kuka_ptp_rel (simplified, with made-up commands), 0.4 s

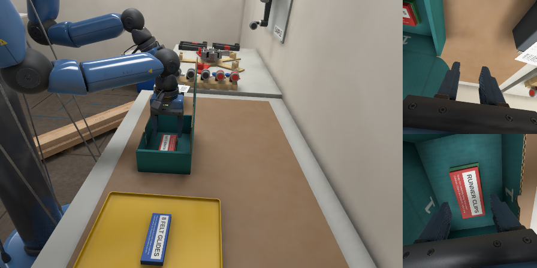R joints -32 8 86 0 -94 -59, 426 0 82, 0 0 -100, -100 -1 0, 66. L joints -4 -23 129 -2 -75 4, 404 200 184, 51 0 -86, 0 100 0, 34. Torso joints 790. Base. Camera 530 -688 512, 1 85 -53, 100 3 5

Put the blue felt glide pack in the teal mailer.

R: PTP_REL {A1 8.57, A2 -5.07, A3 11.96, A4 0.03, A5 -6.72, A6 -8.06}
L: PTP_REL {A1 -0.18, A2 0.02, A3 0.01, A4 -0.12, A5 -0.05, A6 0.16}
